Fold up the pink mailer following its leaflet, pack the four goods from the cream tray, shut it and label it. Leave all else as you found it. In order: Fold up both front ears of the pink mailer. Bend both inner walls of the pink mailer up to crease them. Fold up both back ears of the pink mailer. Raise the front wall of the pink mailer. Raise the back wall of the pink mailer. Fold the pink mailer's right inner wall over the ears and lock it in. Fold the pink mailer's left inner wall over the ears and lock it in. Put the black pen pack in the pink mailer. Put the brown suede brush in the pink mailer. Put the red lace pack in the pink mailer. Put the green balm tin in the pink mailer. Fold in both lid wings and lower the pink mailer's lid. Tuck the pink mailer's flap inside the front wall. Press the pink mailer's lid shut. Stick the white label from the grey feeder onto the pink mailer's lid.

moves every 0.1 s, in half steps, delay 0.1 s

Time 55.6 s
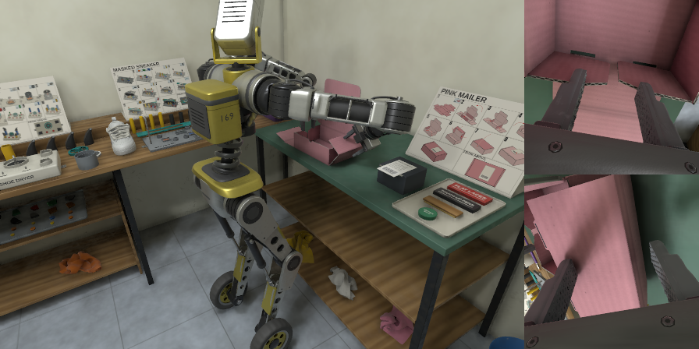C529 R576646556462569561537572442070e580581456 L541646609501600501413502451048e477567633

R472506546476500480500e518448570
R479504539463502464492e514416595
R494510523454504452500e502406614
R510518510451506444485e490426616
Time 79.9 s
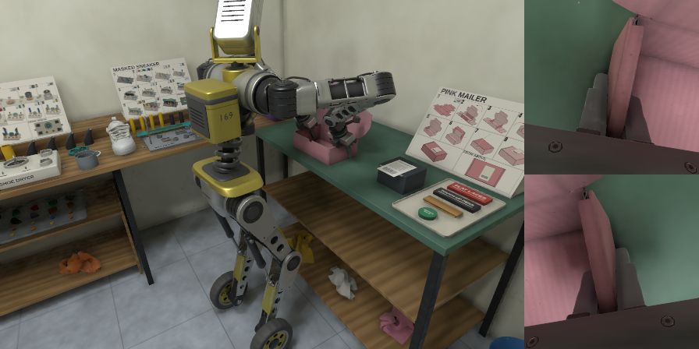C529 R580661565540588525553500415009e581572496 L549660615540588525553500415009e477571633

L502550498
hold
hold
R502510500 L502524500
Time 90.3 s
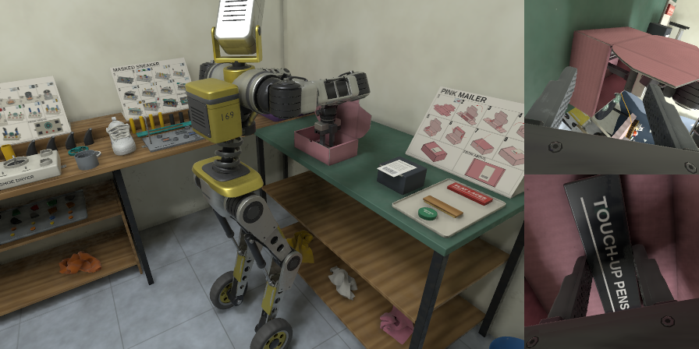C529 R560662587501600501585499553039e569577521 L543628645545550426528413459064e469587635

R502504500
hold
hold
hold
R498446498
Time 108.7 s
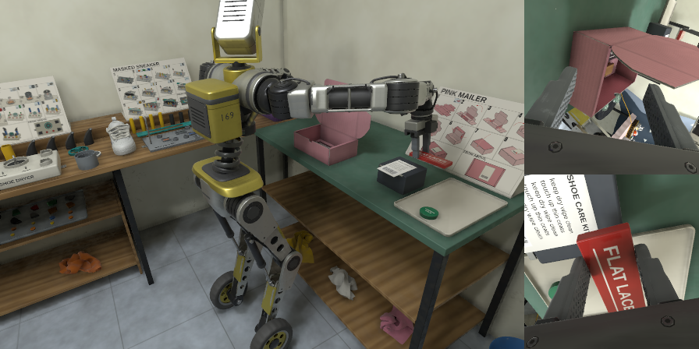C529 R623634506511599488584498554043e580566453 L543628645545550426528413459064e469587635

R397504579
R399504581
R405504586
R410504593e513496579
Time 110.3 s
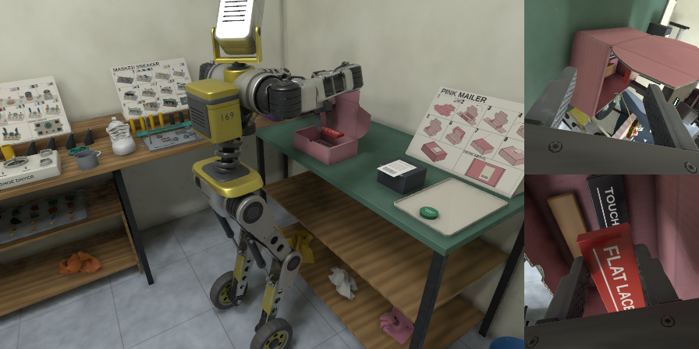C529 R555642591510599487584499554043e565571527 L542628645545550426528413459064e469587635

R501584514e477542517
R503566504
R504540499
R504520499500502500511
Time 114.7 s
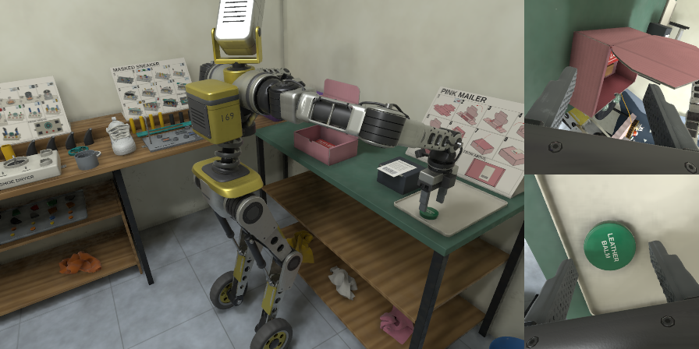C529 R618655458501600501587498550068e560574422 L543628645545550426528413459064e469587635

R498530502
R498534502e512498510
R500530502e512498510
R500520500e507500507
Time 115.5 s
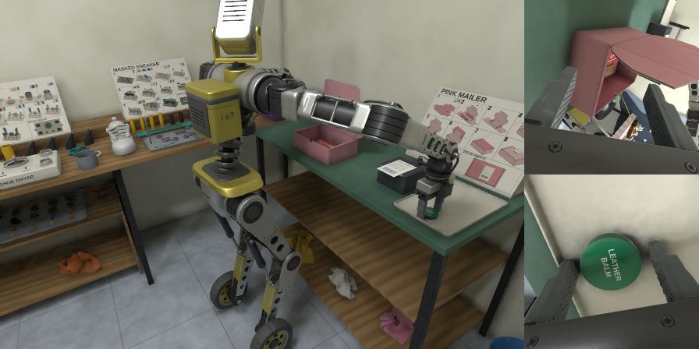C529 R618663458501600501587498550068e563574425 L542628645545550426528413459064e469587635

R500500500500500500460
R500500500500500500460
R500500500500500500460
R500500500500500500490
R500500500500500500490
R500500500500500500490
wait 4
R498448500
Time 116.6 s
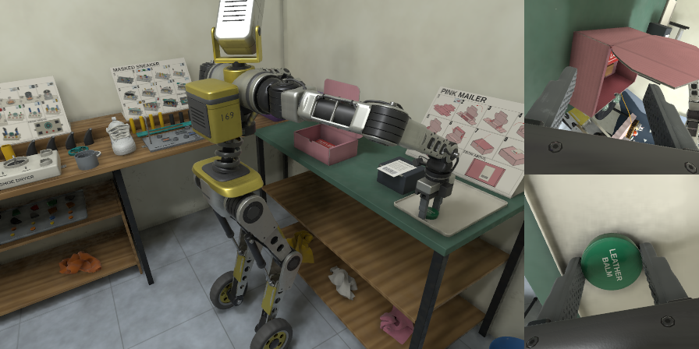C529 R618663458501600501587498550052e562574425 L543628645545550426528413459064e469587635

R497398505
R488384521
R478398545
R464430576
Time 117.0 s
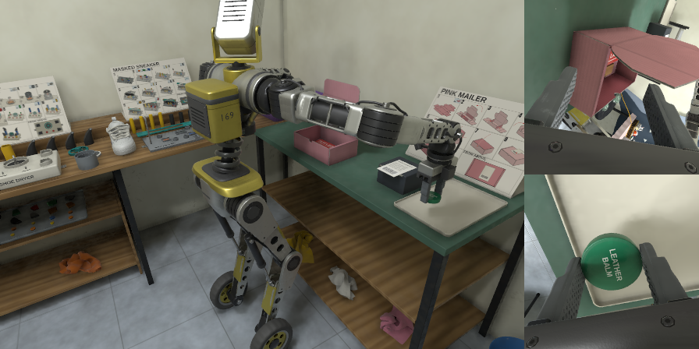C529 R617645460502600501587498550052e558573420 L542628645545550426528413459064e469587635

R453462603
R447484616
R446496620500498500500e544486547
R444500621e550482558
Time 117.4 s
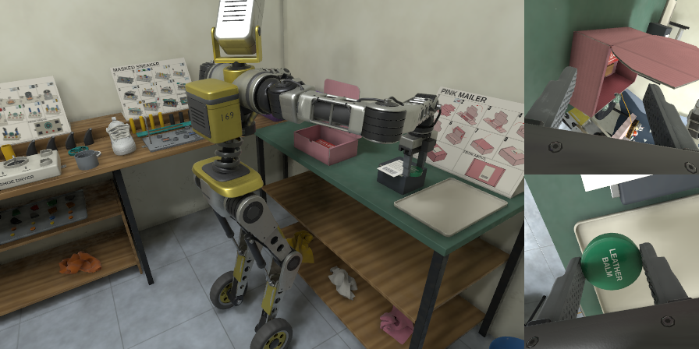C529 R607635481502600501587498550052e562571424 L542628645545550426528413459064e469587635

R444500621e552480567
R445500618e552480578
R445500618502498502500
R445500618
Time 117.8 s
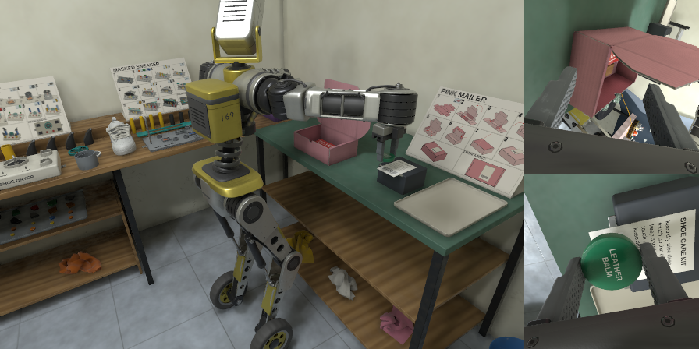C529 R595635507502600500586498551052e573567439 L543628645545550426528413459064e469587635

R445502618
R446500620500498500500
R445500618e522490622
R445500618e510490624
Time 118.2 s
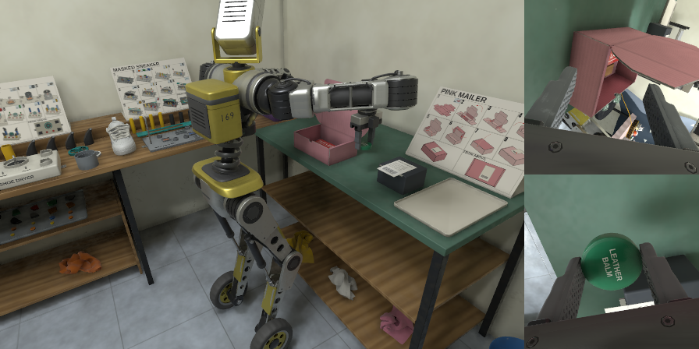C529 R582636534502600500586498552052e582565463 L543628645545550426528413459064e469587635

R445500618e499498622
R445500618e489506620
R446502620502498500500e476506621
R447510618e466510619
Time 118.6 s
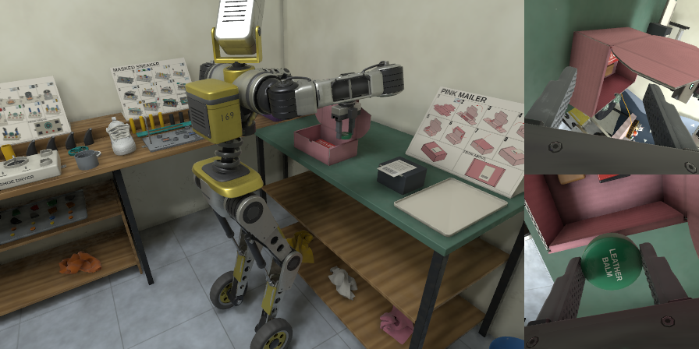C529 R570636560502600500585499552052e582564491 L543628645545550426528413459064e469587635

R452522611502498500500
R467550584
R486576552
R499580525
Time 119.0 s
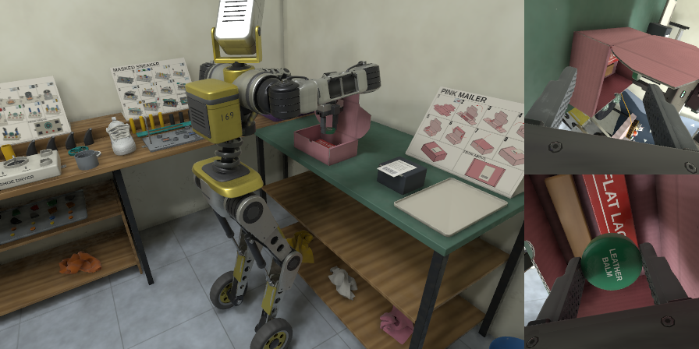C529 R560642583501600500585499553052e574570514 L542628645545550426528413459064e469587635

R503568507
R504542499
R504520497500500500511
hold
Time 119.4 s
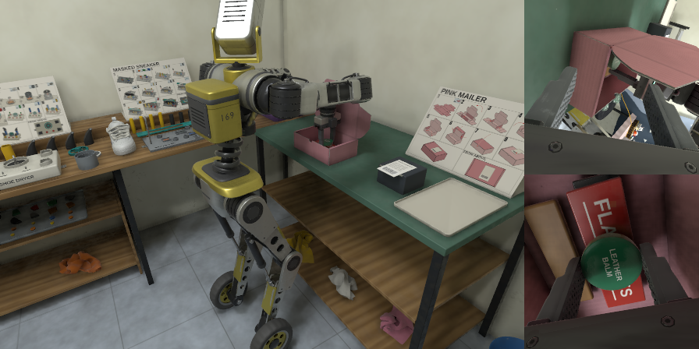C529 R559656586501600501585498553052e571579518 L543628645545550426528413459064e469587635

hold
hold
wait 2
R495452485e513460483 L502500498
R491404465 L505500493
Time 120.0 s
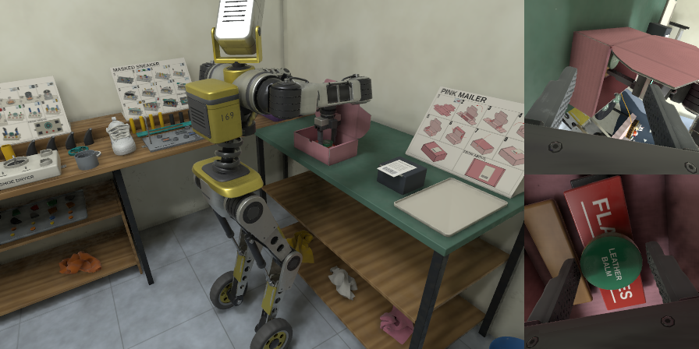C529 R559656586501600501585499553063e571579518 L543628645545550426528413459064e469587635

R498394449503510506500 L504498489
R512414435507524517500 L504500491
R533444420514546530500 L505500493
R552472409518564541500e539508344 L505500493
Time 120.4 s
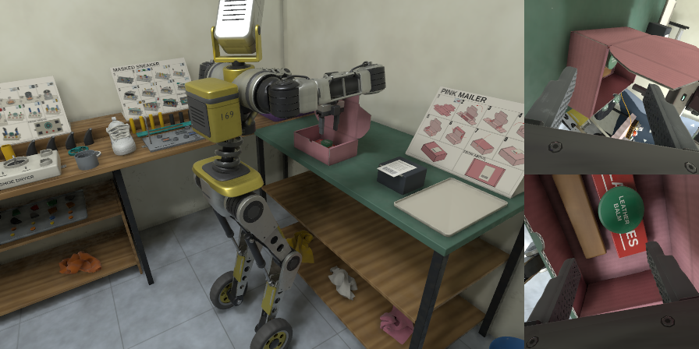C529 R560636576496600504589501546063e578567505 L543628644545550426528413459064e468587635

R561488403519572547500 L505498493
R563490404521572547500 L505498493
R563492406521572547500 L505498493
R566492412520572549500 L504500491
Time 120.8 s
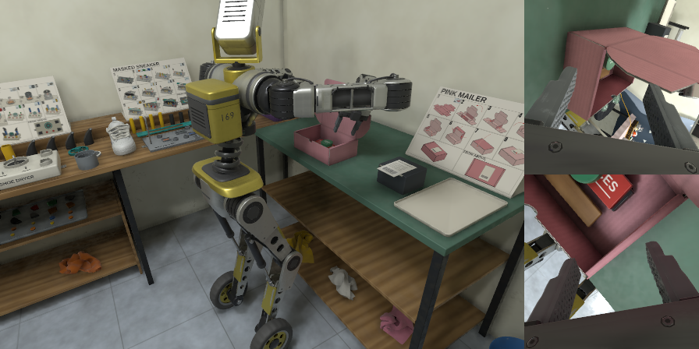C529 R572632555472592528596529499063e583572469 L545627642545550426528413459064e467587635

R577490436519568555500 L505500493
R589488466518562560500 L505500493
R594488500514552562500e502522510 L505500493
R584488524511540559500 L503502493
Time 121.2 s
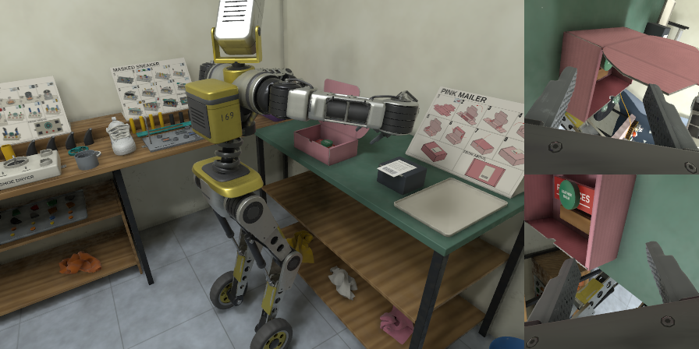C529 R589629541460571558564567462063e577578447 L546627640545550426528413459064e466587635

R551490543511526545500 L505500493
R520492549507516527500e508530541 L505500493
R504496534502508512500
L500500498
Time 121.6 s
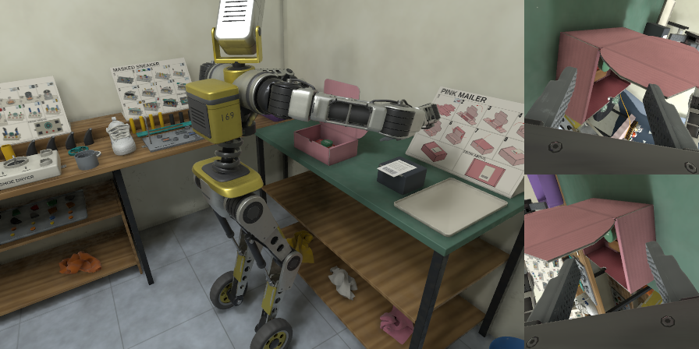C529 R602627549453551572528586457063e580584457 L547627638545550426528413459064e466588636

hold
R498500500500500500500
R498500502 L500500500
R490500512 L503500493
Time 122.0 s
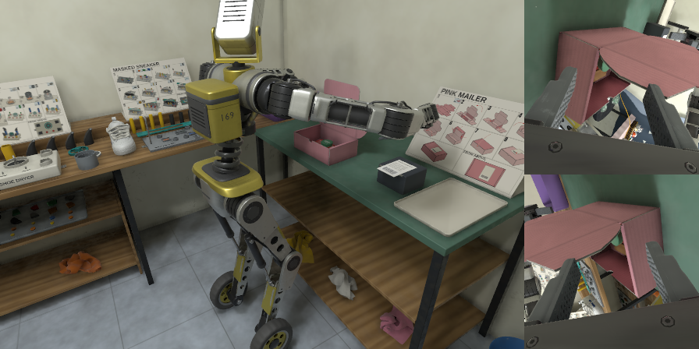C529 R602627551453550573526586457063e580585458 L547627638545550426528413459064e465588636

R480500522500502502500 L508500488
R481500518 L506500487
R485500507 L499500486
R480500500 L490500482500502500500
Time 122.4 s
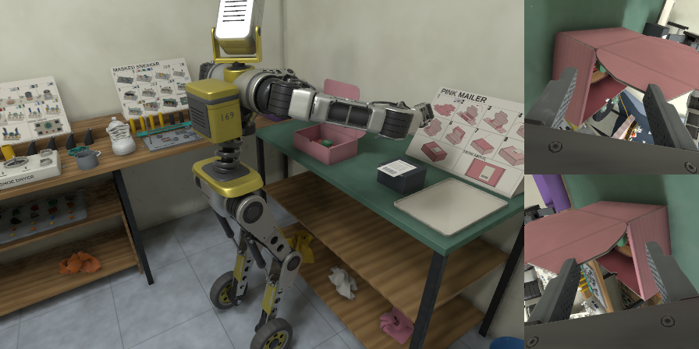C529 R599627554454550573525587457063e580585458 L547627637545550426528413459064e465588636

R471502495500498498500 L485502476502504498500
R467502496508490486500 L484502472508512486500
R466502503519478470500 L488502468517522472500
R467498517531464449500 L501498463531534449500
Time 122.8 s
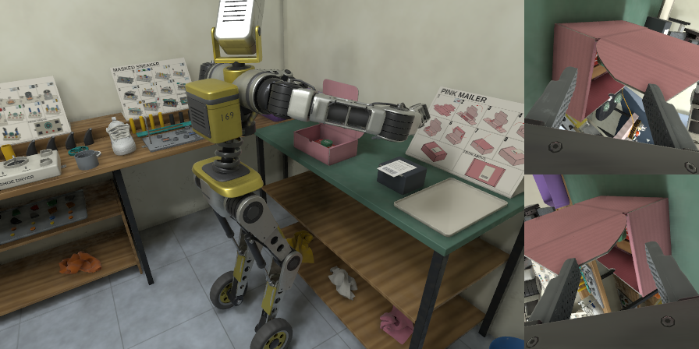C529 R594627552454550574529587460062e579585454 L544627633545549426522413456063e458588637

R469494530540454433500e502506508 L515494460540546433500
R475496539544448424500e503508518 L523496461547550426500
R480496545548446421500e505514527 L531496459548552421500
R481488550548448421500 L537488458548552420500
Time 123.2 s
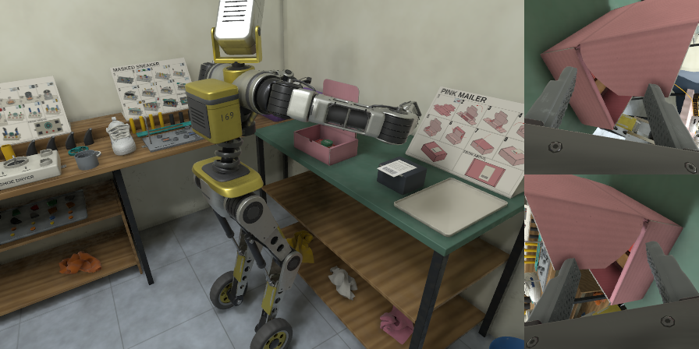C529 R588626557453550573573569500063e579587455 L546626626545550425468431435065e456591637

R482480554547450426500 L541478458544550424497
R477478551539458437500 L537478458537542438500
R477482547528470456491 L533482459528530454493
R480490545516484477500 L531490461515514475500
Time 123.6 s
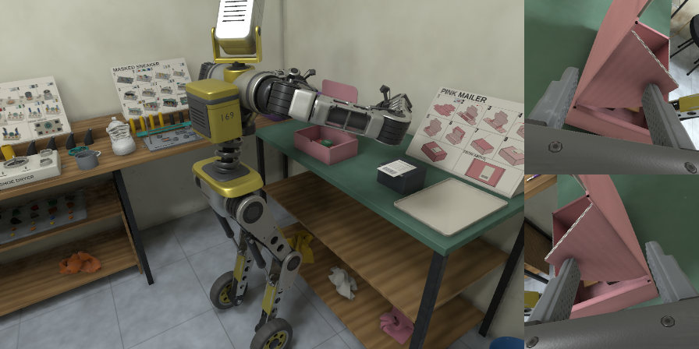C529 R584622568453550573587515546063e580590462 L554622617544550425420485443061e461594635

R486498541505496493482e506496531 L532498467505504493484
R495500536 L530502478
R503500528500502500490 L526500489500498500480
R505502515500502500480 L516500499500498500500
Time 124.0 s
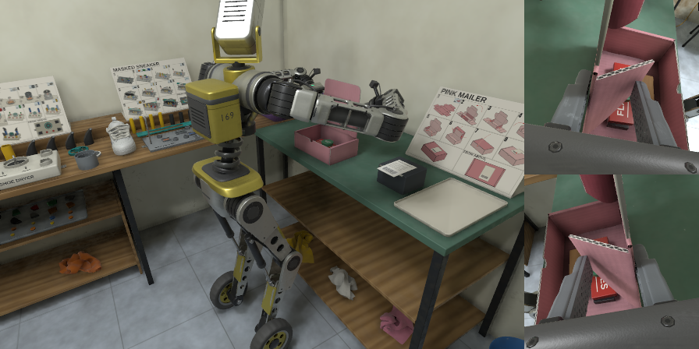C529 R581621577453550573585502553039e581590469 L560621610544550425415498448039e466595633

R507500507500502500471 L509500502498500500481
hold
hold
L500500502
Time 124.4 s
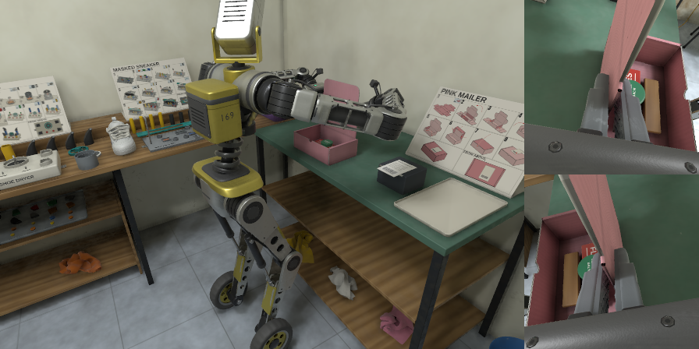C529 R582621579453550573585502553007e581591471 L563621610544550425415498448008e469595632

R500502498502502498500 L498500500502498498500
R486504490511502482500 L484504493511498482500e456504513
R472508481521502463500 L470508483521498463500
R463514477529502452500 L461514477529498452500
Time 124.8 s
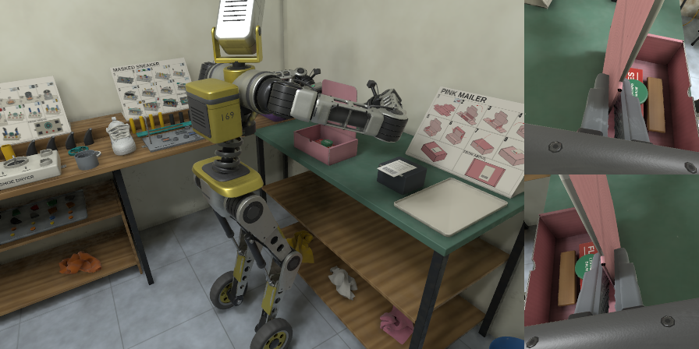C529 R580621577458550576584491553007e581591469 L560621609549549428415509448008e465595634

R461520475533502447500 L459520475533498447500
R461528475534500445500 L459526475532498445500
R461534475534500445500e477514443 L459532475534498445500e410528489
R463540477534500445500e477516456 L463538479534498443500e419534481
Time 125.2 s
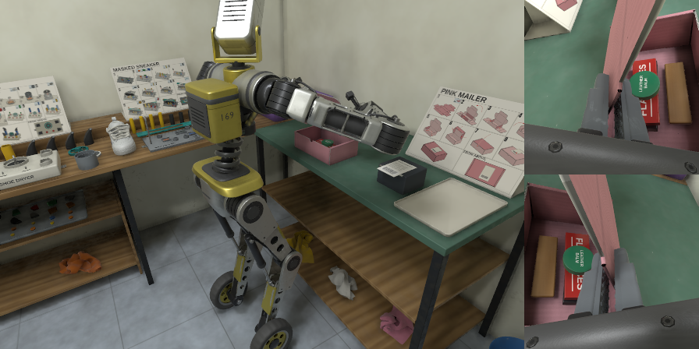C529 R571625572478542588571445544007e577593454 L552625603569542440429555456008e444601635

R470540479533500449500e477522468 L468538482531500447500
R481526487521500470500 L480526490518500468500
R493512495
R498504498502502500500
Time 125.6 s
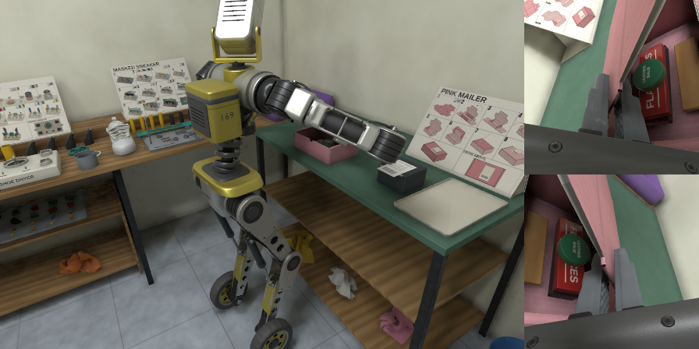C529 R566631569488530595549419532007e573597447 L546632600580530447450581470008e431608630

L500502502498498500500
R500502498
hold
hold
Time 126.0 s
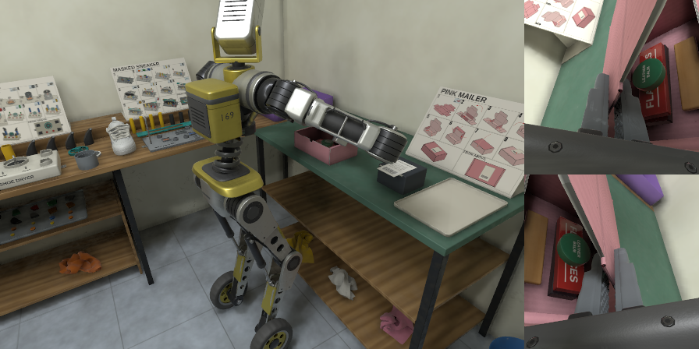C529 R565632569489530595549419531007e573596447 L546632600580530447450581470007e430608630

L495502505
L486504513498498500517
L465504550
L447494584498498502519
L463446552496496513500
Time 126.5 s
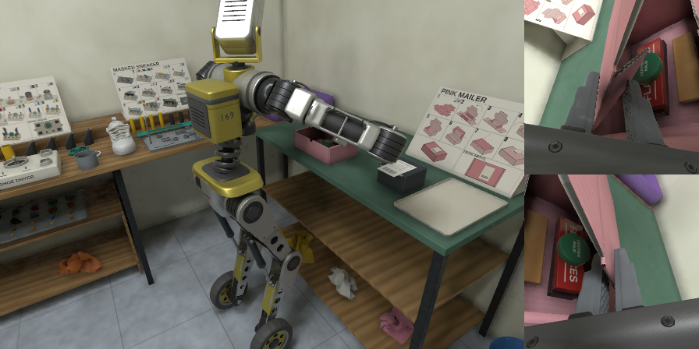C529 R566631569489529595549419531007e573596447 L542632605580530448450581469025e427607629

L488408502497494525477
L507414454498492531500
L515442422496490531486e534450526
L522462402495488529500
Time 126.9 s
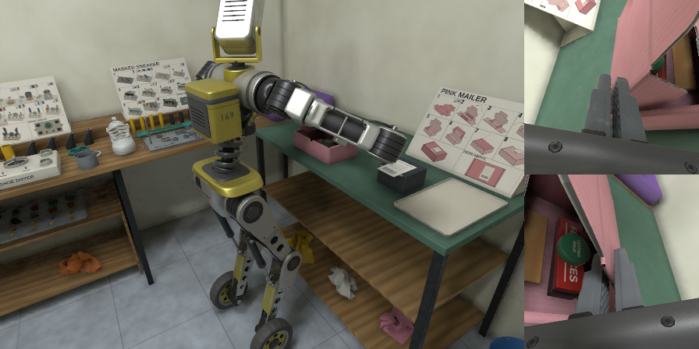C529 R566631568489529595549418531007e573596447 L538618607577541451439572466005e424595634

L524474392495490529500
L525482385495490529500
L524482383495490529500
L524482383496490531500
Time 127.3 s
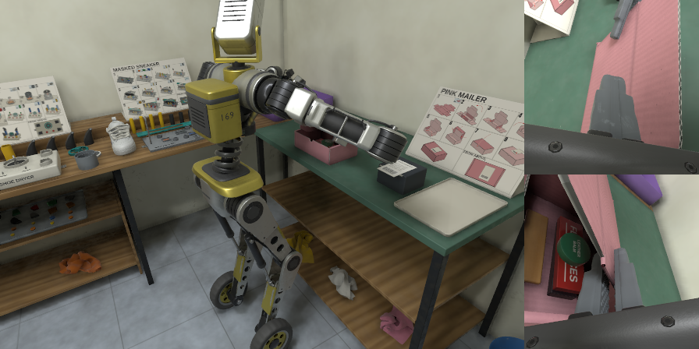C529 R566632568489529595549418531007e573596447 L543611584569556455428556459000e440592638

L526484383496488531500
L521506398497490525500
L513538428499494518500
L500554457498496511500
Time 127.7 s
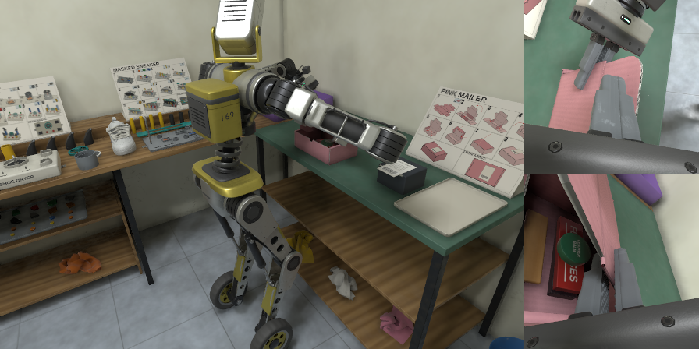C529 R566632568489529595549418531007e573596447 L548609559559569458421538452000e469592633

L490554478
L488552490
L495554497
L507552505
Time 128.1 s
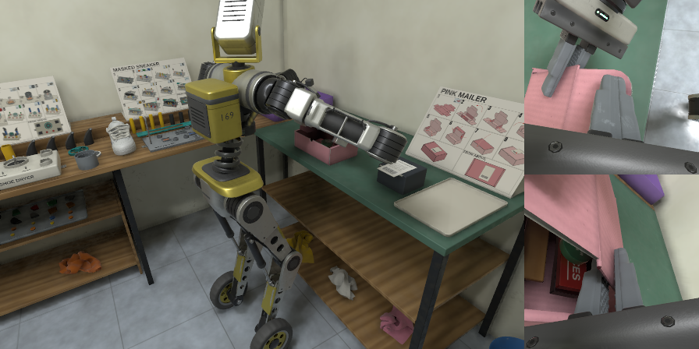C529 R565632568489530595548418531007e573596446 L547620553557571459420534450000e472598630

L516548511
L525540515
L530534521
L530524521
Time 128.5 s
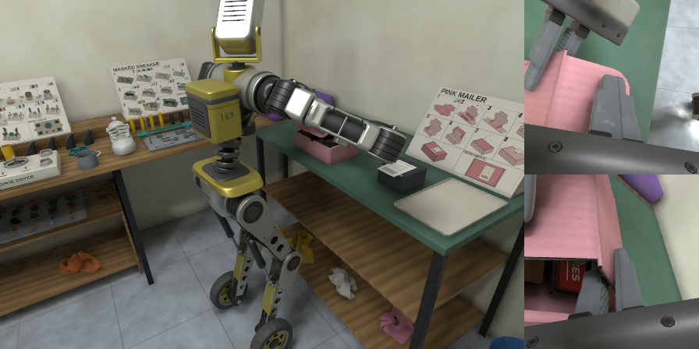C529 R566632568490530595549418531007e573596446 L550629554556572458420534450000e470603628

L530514521
L523508516
R492500500502498500500 L514506510
R487508498507498493500 L503514504e496500503
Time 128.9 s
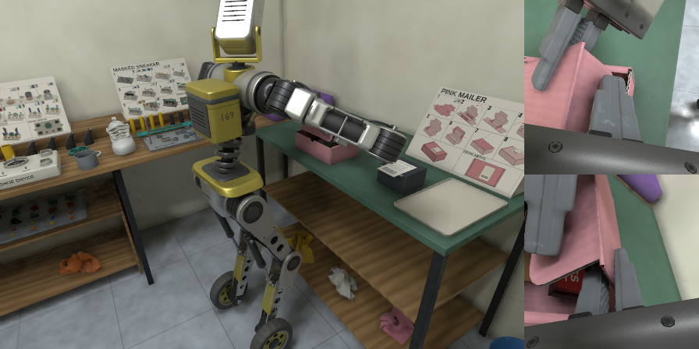C529 R566632568490530595549418531007e573596447 L555633558556572458420534451000e471603628

R485516495513500483500e491516496 L498526498
R483522495516500477500 L493534497
R483524495518498476500 L493538497
R483522495515498481500 L493532497496500509500
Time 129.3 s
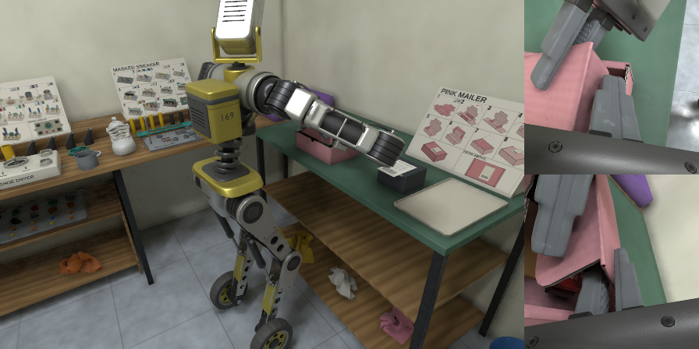C529 R565635567494523597538410524007e571599446 L554638557556572459420534450000e470605628

R485514497510498486500 L498522500486500523500
R487508498507498493500 L500518502483500528500
L501518504485500525500
L503516506489498518500
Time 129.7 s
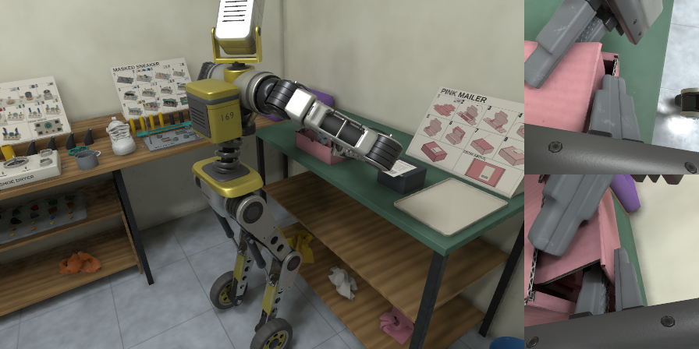C529 R564638567496516599525405516007e570601446 L553643556545575452416518449000e471605627

hold
hold
R491500498
R493502493500498502510
R496500470
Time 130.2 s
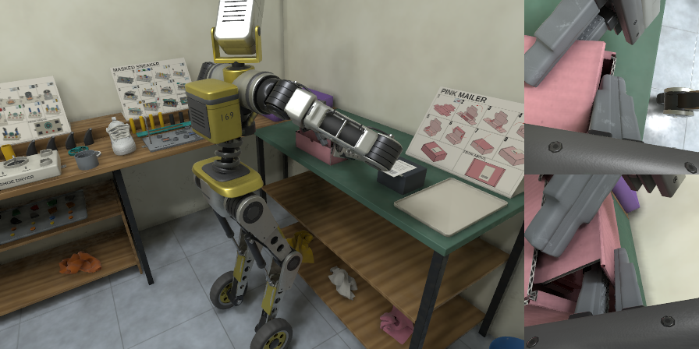C529 R564639567496516599525405516007e570601446 L553644556540576449415509448000e472605626

R504496444
R512492437500498502500 L501514506500500502500
R507490431 L499508504505500503500
R477480421495504505500 L487474507525496512500
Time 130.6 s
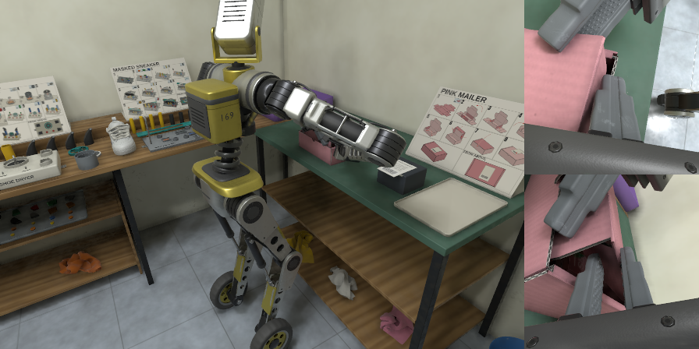C529 R565637557495515599526405516018e570594440 L553643556541575448415510448000e472605626

R450464410494510509513 L478434512547492520500
R463468403495508507500 L485410527559490519500
R499488400497506505506 L501418549558490517500
R533508406 L531450574541494514500
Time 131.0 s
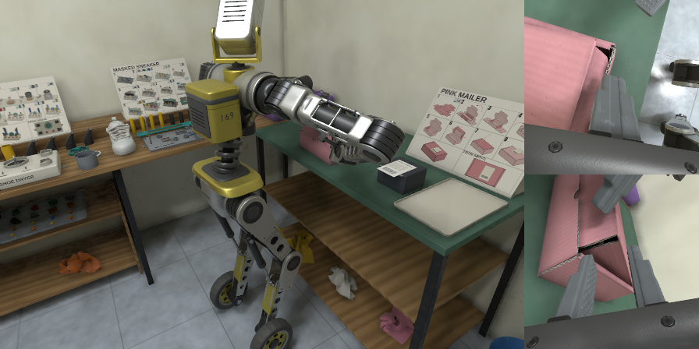C529 R559632538500519598531407518030e560582423 L550632559533591475416516447000e484592625

R554520412 L547486585522496510500
R566528418 L529524555509498504500
R570528419 L501552518
R570528417 L487564498e487526505
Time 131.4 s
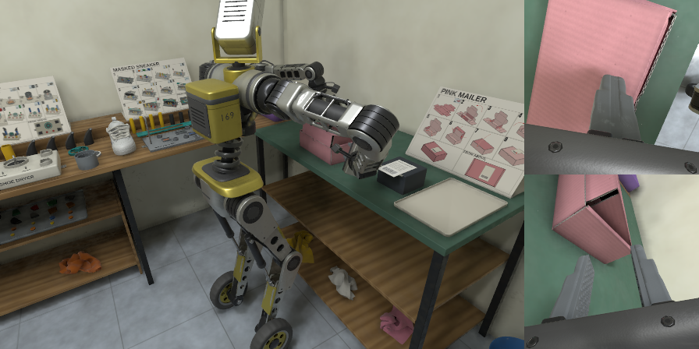C529 R569635518501520598532407518036e553572416 L557628573526596495417520448000e489584624

R570528419 L486562492
R570528421 L491552496
R565526426 L497536496
R540516454 L500528500
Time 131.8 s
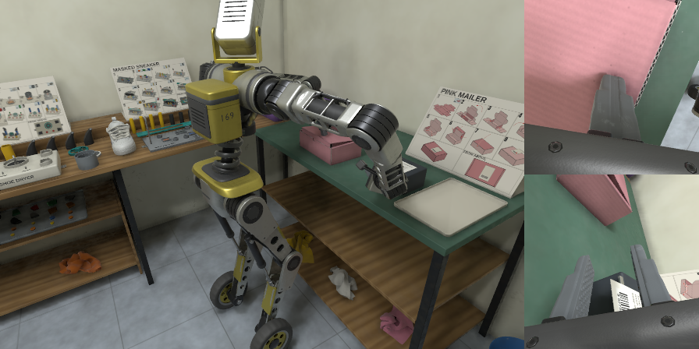C529 R585641500500520598533407518036e553572416 L554641572527596496417521448000e487590624

L500526500
L500516500
R500500502
L498508500
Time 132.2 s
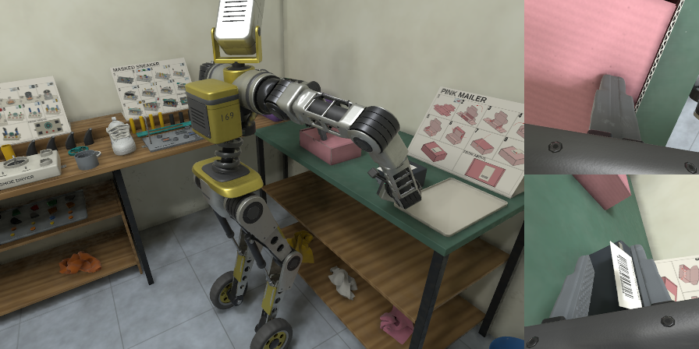C529 R589643494500519598532407518036e554573417 L554645572527596496417521448000e486592624

hold
R502500502 L500500502
R518500511 L505464517500504502500
R534500518 L512428542500508500500
R532500520 L525432575500508500500
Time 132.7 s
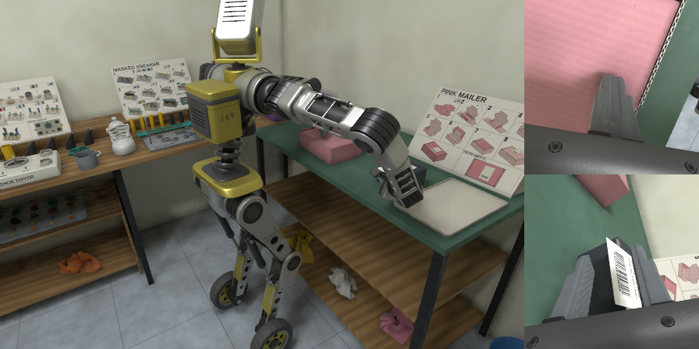C529 R592643496501519598533407518036e555574418 L555640575527596495416521450000e486590624

R525498515 L532458602500508500500
R516500511 L536470613500508500500
R509500506500500500464 L535474607500508500500
L521484565
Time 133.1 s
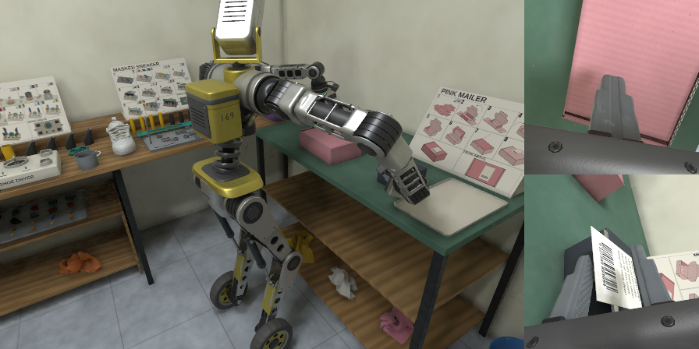C529 R597643499501520598533407518036e557577420 L562630597526596493413521455000e482584629

R502500500
hold
L500500500
hold
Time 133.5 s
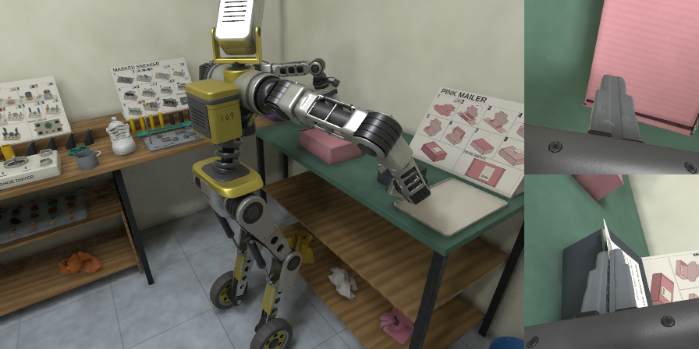C529 R598643499500519598532407518000e557577420 L564629603526596493412521456000e481583629

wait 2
R502472502
R505442503
R505430507
R499434516
